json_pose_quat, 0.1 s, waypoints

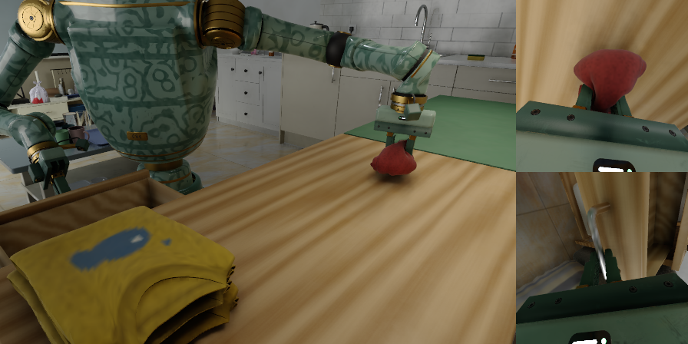R 381 -74 704, 43 58 -70, 40 57 72, 12. L 285 661 812, 1 -1 -100, -37 -93 1, 26. Base. Camera 1030 444 1083, -92 -11 -38, -13 99 1
{"right": {"position": [0.381, -0.074, 0.704], "rotation": [0.125, 0.280, 0.877, 0.369], "gripper": 0.012}, "left": {"position": [0.285, 0.661, 0.812], "rotation": [0.003, 0.982, -0.190, 0.004], "gripper": 0.026}, "base": [0.000, 0.000, 0.000]}

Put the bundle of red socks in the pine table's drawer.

{"right": {"position": [0.380, -0.073, 0.703], "rotation": [0.122, 0.287, 0.876, 0.368], "gripper": 0.000}, "left": {"position": [0.292, 0.648, 0.831], "rotation": [0.001, 0.982, -0.190, 0.001], "gripper": 0.022}, "base": [0.000, 0.000, 0.001]}
